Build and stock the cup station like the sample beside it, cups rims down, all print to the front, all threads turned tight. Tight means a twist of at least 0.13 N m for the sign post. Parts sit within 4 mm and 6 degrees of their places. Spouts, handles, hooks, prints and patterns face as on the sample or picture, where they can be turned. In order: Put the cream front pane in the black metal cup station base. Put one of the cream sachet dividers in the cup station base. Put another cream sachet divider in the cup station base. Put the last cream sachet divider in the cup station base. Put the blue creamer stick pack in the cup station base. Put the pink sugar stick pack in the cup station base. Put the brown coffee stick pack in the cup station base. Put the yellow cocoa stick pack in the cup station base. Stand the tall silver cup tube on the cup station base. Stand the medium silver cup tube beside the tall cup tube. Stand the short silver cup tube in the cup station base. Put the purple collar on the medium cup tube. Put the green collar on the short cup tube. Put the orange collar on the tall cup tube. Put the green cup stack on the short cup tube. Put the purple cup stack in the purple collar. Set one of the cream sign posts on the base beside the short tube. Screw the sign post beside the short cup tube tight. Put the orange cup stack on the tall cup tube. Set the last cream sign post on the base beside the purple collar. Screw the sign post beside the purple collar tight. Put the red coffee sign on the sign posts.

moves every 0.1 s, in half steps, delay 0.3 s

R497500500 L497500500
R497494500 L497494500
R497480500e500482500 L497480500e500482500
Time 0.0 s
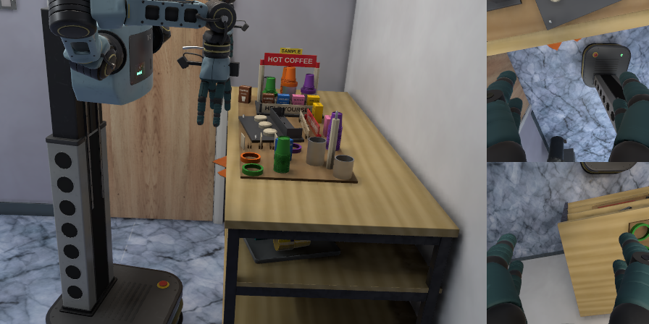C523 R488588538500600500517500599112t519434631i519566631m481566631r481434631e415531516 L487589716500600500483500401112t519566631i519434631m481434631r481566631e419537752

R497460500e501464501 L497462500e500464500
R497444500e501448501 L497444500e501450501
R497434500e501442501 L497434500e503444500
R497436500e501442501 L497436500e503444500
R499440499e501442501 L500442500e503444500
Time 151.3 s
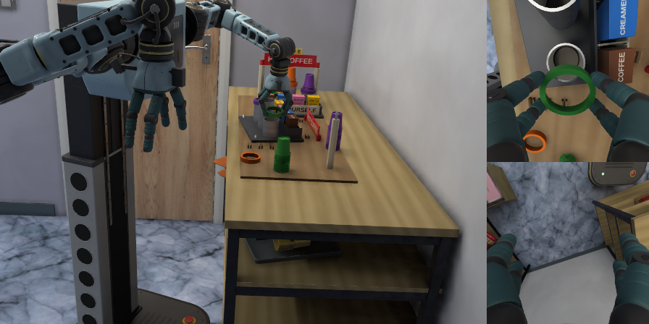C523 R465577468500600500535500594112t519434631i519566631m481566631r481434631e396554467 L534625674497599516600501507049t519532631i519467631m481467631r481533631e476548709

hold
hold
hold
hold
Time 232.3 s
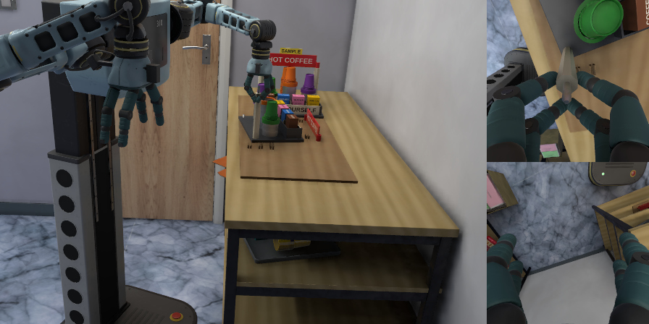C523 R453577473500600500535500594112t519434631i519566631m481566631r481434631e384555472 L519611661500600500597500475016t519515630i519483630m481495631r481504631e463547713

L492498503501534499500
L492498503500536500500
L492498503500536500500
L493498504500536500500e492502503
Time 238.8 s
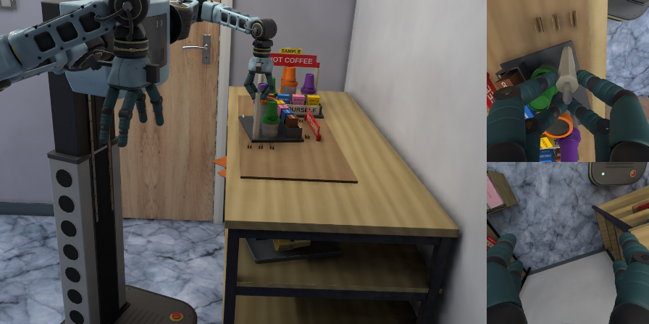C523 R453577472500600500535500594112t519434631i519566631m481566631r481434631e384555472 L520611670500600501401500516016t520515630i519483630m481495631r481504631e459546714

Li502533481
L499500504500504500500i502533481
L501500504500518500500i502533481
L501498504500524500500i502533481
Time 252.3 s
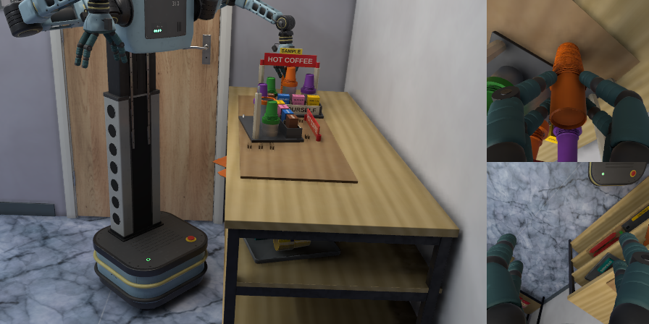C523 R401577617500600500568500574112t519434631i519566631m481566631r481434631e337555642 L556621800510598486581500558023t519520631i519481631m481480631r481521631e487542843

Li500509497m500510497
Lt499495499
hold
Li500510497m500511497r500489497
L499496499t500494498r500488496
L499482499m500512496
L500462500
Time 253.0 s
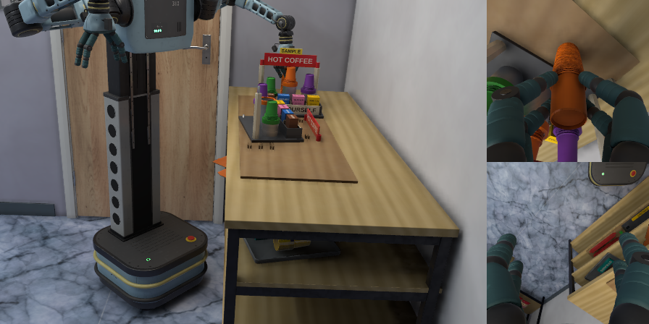C523 R401577617500600500568500574112t519434631i519566631m481566631r481434631e337555642 L556621800510599486581500558022t519519631i519481631m481481631r481520631e488542843

L499430501i500511496
L499404501m500512496r500487496
L497384500t499493498i500512496m500513496e482494504
L497376500m500513495r500486495e484498504
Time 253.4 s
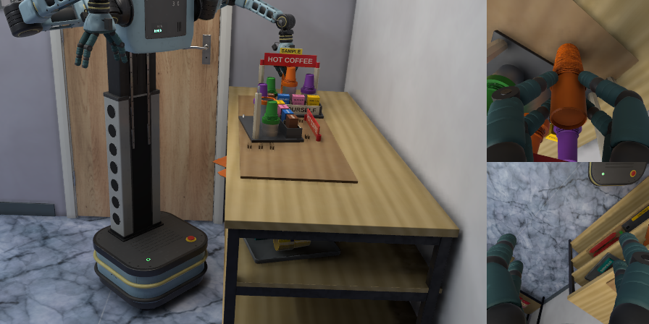C523 R402577617500600500568500574112t519434631i519566631m481566631r481434631e337555642 L556617800510598486581500558022t519519630i519481631m481481631r481520631e486541843

L497372500e492500503
L499370501
L499370501
L499370499
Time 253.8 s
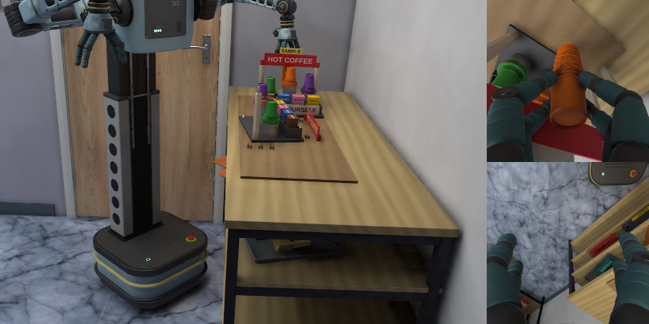C523 R401577617500600500568500574112t519434631i519566631m481566631r481434631e337555642 L556599800510598486581500558022t519519631i519482631m481481631r481520631e483540844

L499370496
L497370489
L490376470e539482483
L485386449e537460477
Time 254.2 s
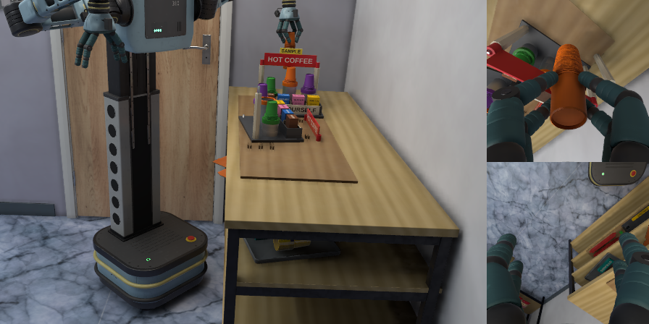C523 R402577617500600500568500574112t519434631i519566631m481566631r481434631e337554642 L556577800510598486581500558022t519519631i519482631m481481631r481520631e485538843

L477404421e534444471
L472426397e529434467
L466452377e525430463
L466474366e534444460
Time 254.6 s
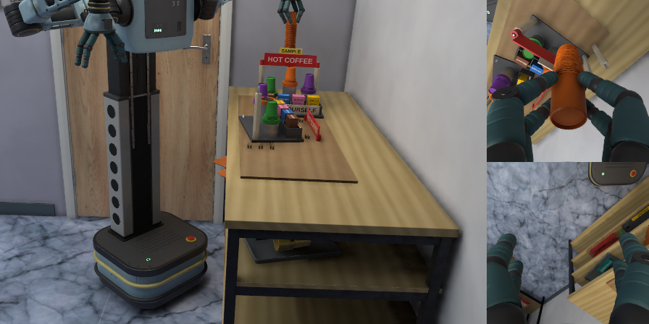C523 R402577617500600500568500574112t519434631i519566631m481566631r481434631e337554642 L555557795510598486581500558022t519519631i519482631m481481631r481520631e491533840

L465494362e544460459
L464508360497502500500e549466453
L464516360
L464520360
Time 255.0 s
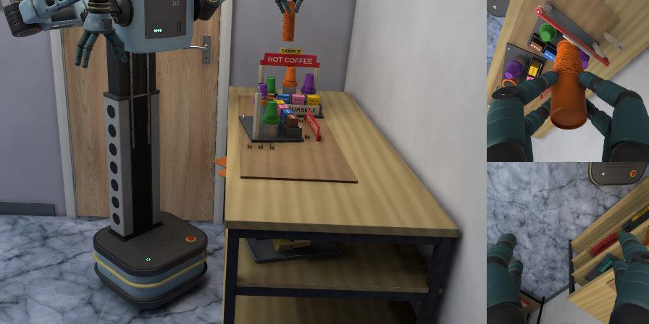C523 R401577617500600500568500574112t519434631i519566631m481566631r481434631e337555642 L550549775511599487581499558022t519519631i519482631m481481631r481520631e497523833

L462520359e535438428
L461522357e529434416
L462524359
L462526362
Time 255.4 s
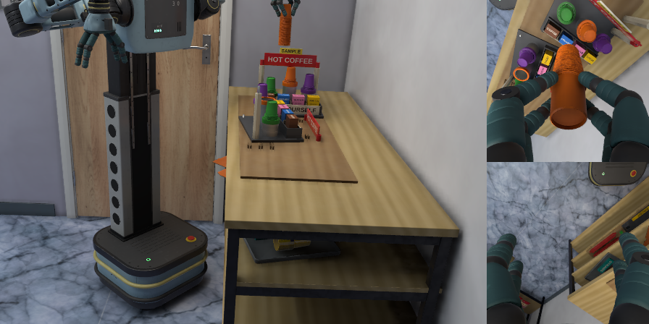C523 R402577617500600500568500574112t519434631i519566631m481566631r481434631e337554642 L544552752511599488582498558022t519519631i519482631m481481631r481520631e503514823

L462534365e526452394
L464542369e540478396
L466554377e556506403
L471566387e563526408
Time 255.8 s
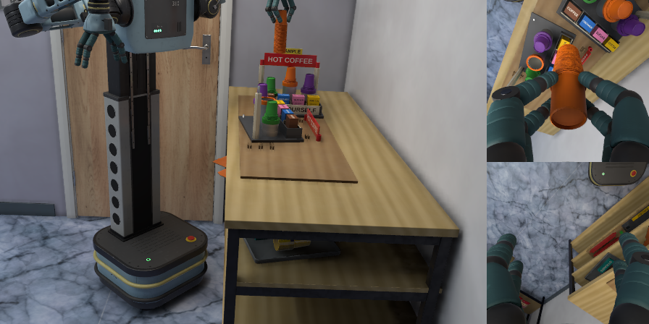C523 R401577617500600500568500574112t519434631i519566631m481566631r481434631e337555642 L537556727511599488582498558021t519519631i519482631m481481631r481520631e506503806

L475582403e564542417
L478594417e560552427
L483602441e550552440
L487604459e545556454
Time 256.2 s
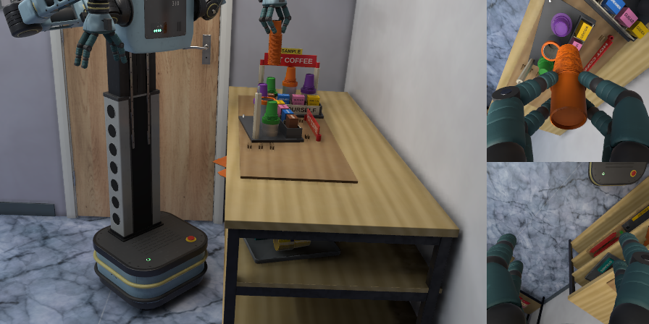C523 R401577617500600500568500574112t519434631i519566631m481566631r481434631e337554642 L532564709511599488582498558021t519519631i519482631m481481631r481520631e515504790

L491590477e534548471
L496570490
L499542499
hold
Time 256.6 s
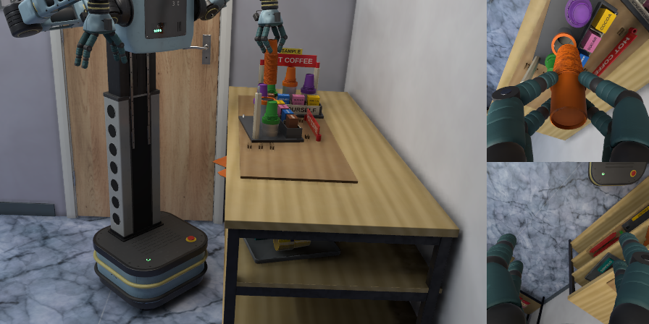C523 R401577617500600500568500574112t519434631i519566631m481566631r481434631e337555643 L530581699511599487582499558021t519519631i519482631m481481631r481520631e523513781

hold
hold
hold
L497498503501500501500
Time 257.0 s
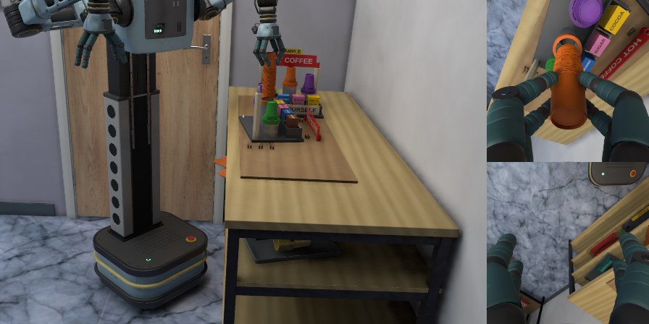C523 R401577617500600500568500574112t519434631i519566631m481566631r481434631e337555642 L529588698510598486582499558021t519519631i519482631m481481631r481520631e524515780

L496500504504500504500
L496504504
L497510503
L499514504
L500516503
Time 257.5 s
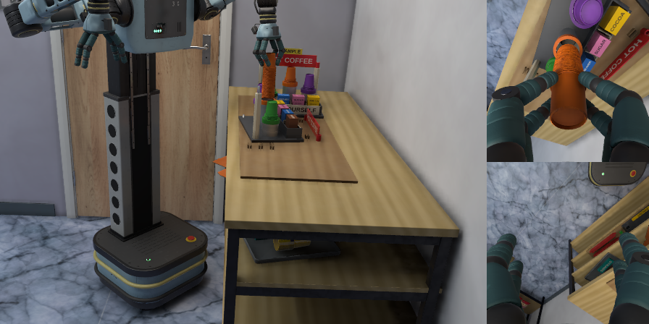C523 R401577617500600500568500574112t519434631i519566631m481566631r481434631e337555642 L529588698509599487582500558021t519519631i519482631m481481631r481520631e524515779

L499520504
L500528503
L500544503
L500560503
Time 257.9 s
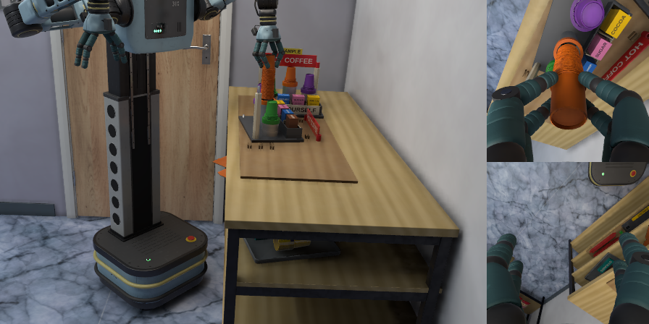C523 R401577617500600500568500574112t519434631i519566631m481566631r481434631e337555642 L529590698509599488582500558021t519519631i519482631m481481631r481520631e524516779

L500570503
L499576504e514526480
L499576504e514530477
L499574504e514530477
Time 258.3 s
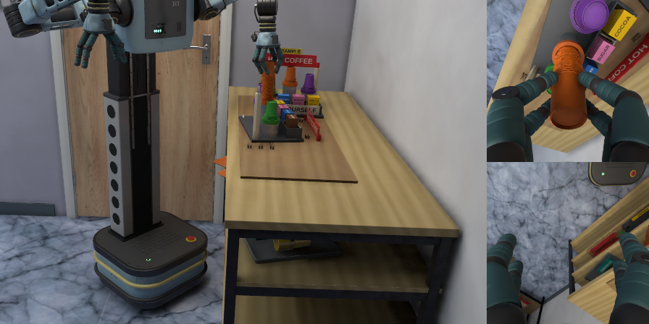C523 R401577617500600500568500574112t519434631i519566631m481566631r481434631e337555642 L529598698509599488582500558021t519519631i519482631m481481631r481520631e525518776

L499558504
L499538501
L499520501
hold
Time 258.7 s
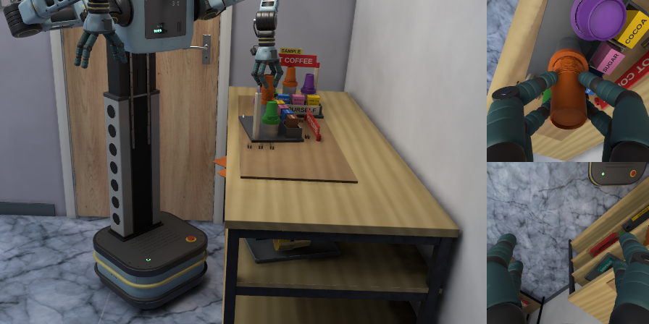C523 R401577617500600500568500574112t519434631i519566631m481566631r481434631e337555643 L529611698508599488582500558021t519519631i519482631m481481631r481520631e528522773

L499502504
hold
hold
hold
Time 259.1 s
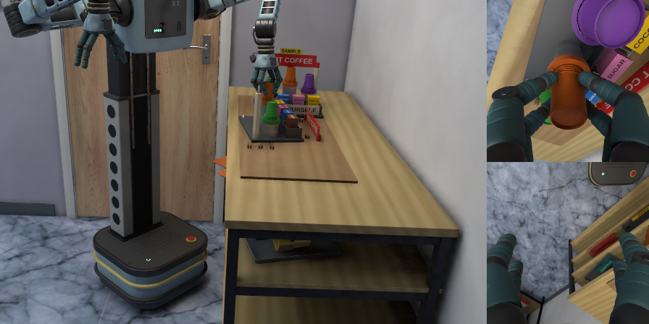C523 R401577617500600500568500574112t519434631i519566631m481566631r481434631e337555643 L529614698509599488582500558021t519519631i519482631m481481631r481520631e528523772

Lt500496499i500506498m500507498r500493498
Lt501500500i500501500m500500501r500501500
Lt500502500i500498500m500498500r500502500
Lt500505500i500495500m500496500r500504500
Lt499507500i500492500m500493499r500506500
Lt499507500i500491500m500493500r500506500
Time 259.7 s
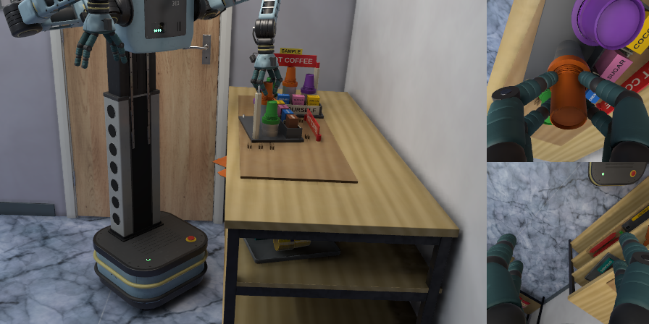C523 R401577617500600500568500574112t519434631i519566631m481566631r481434631e337555643 L529614698509599488582500558022t519519631i519481631m481480631r481521631e528523772

Lt500504500i500495500m500496500r500504500
Lt500501500r500501500
L500490503
L500474503
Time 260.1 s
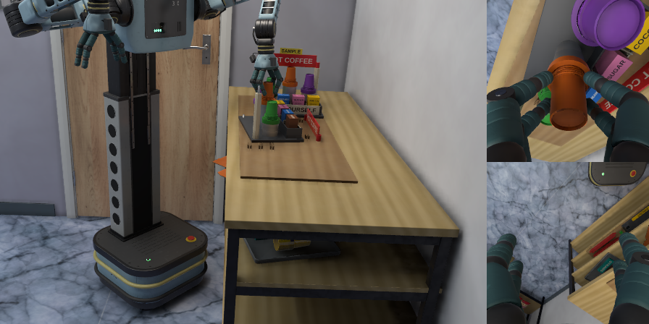C523 R401577617500600500568500574112t519434631i519566631m481566631r481434631e337555643 L529614698509599488582500558038t518527631i519473631m481473631r481527631e528523772

L500448503
L501420504500498500500
L506400514500496500500
L513388527501492501500e486474551
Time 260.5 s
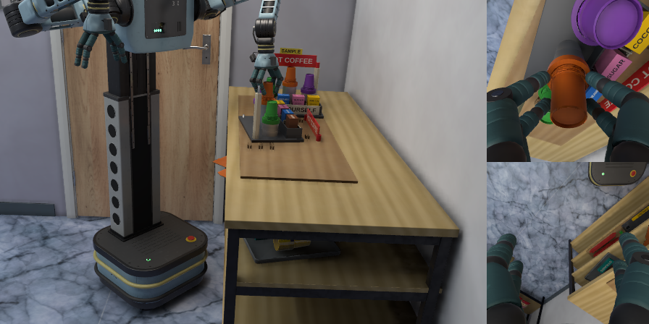C523 R401577617500600500568500574112t519434631i519566631m481566631r481434631e337555643 L529612698509599488582500558039t519527631i519472631m481473631r481527631e527521773

L526392545500486503500
L539402566500480506500
L552420584500472506500
L560440601501468507500
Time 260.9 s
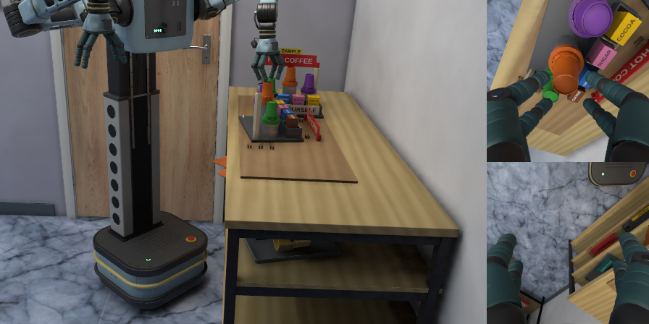C523 R401577617500600500568500574112t519434631i519566631m481566631r481434631e337555643 L530596700509599488580500560039t519527631i519472631m481473631r481527631e525517781

L566460610503464506500e489530593
L570478617503462506500e491544589
L572492621503460506500e489552585
L572502621503458506500e488558578
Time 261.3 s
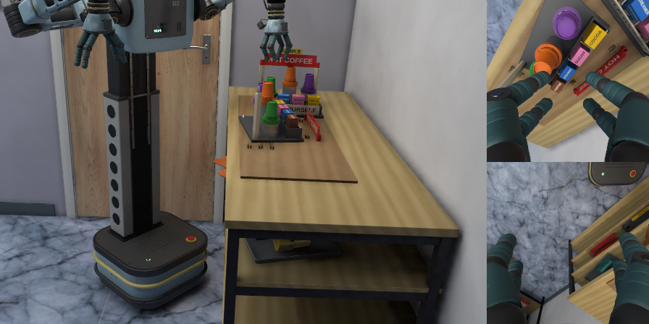C523 R401577617500600500568500574112t519434631i519566631m481566631r481434631e337555643 L539583714507599489570503571039t519527631i519472631m481473631r481527631e523518797

L573506622504458507500
L572508624504458507500
L572510624506458506500
L572510624504460504500
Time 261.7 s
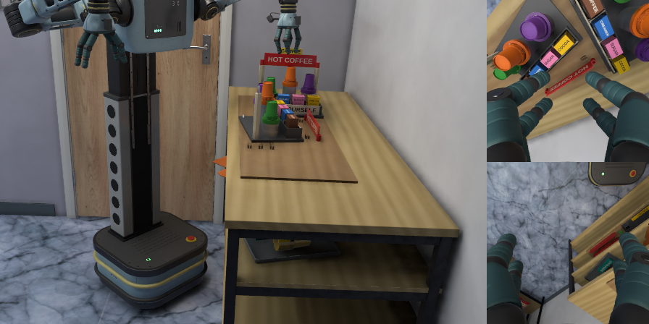C523 R401577617500600500568500574112t519434631i519566631m481566631r481434631e337555642 L552582735505599491550505587039t519527631i519472631m481473631r481527631e521528811

L572510624504460504500
L572510624504460504500
L573510622506458503500
L573510622507458504500
